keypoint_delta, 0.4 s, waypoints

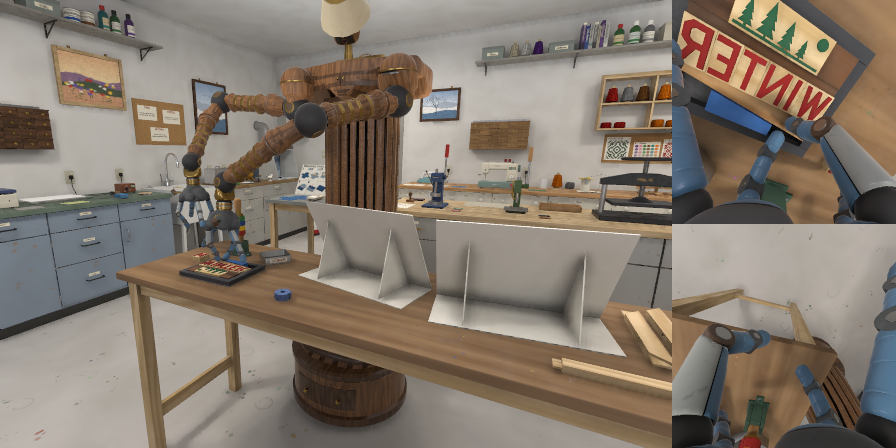R -648 329 1590, 0 100 0, 86 0 52, 58, tips 0 -39 179, 147 0 157, 0 39 179, -146 0 157. L -435 393 1282, -8 99 -8, -68 -11 -73, 9, tips 0 16 181, 146 0 157, 0 -13 179, -146 0 157. Base. Camera 1236, 0 20 98, 100 0 0

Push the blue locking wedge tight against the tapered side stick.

R500499500497500498505501502i500500500m500500500r499500500 L549490479501498494490499491t500497498i499500501m500500500r500500500 B500500500
